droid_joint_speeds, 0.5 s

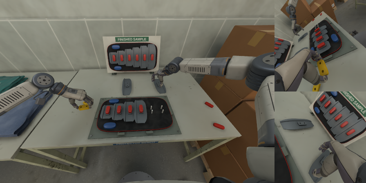R joints 106 39 -122 82 94 -34 19, 678 -198 91, 0 0 -100, 90 44 0, 72, tips 15 3 125, 24 90 125, 6 90 125, -10 40 66, -21 39 60. L joints 66 69 -66 99 112 -71 -58, 492 293 86, 0 1 -100, -14 99 1, 55, tips 15 -11 124, 24 -81 126, 7 -81 125, -10 -41 58, -21 -41 52. Torso joints 622. Base. Head -4 44. Camera 132 -6 538, 72 -5 -69, -7 -100 0

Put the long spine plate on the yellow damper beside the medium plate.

[-0.10, -0.22, -0.06, -0.46, -0.21, -0.10, 0.65, 0.25, 0.000, 0.000, 0.000, 0.000, 0.000, 0.000, 0.000, 0.000, 0.000, 0.000, 0.000, 0.000, 0.000, 0.000, 0.000, 0.07, -0.24, -0.13, 0.55, -0.90, 0.40, 1.63, 0.59, 0.000, 0.000, 0.000, 0.000, 0.000, 0.000, 0.000, 0.000, 0.000, 0.000, 0.000, 0.000, 0.000, 0.000, 0.000, 0.003, 0.000, 0.000, 0.000, 0.00, 0.00]
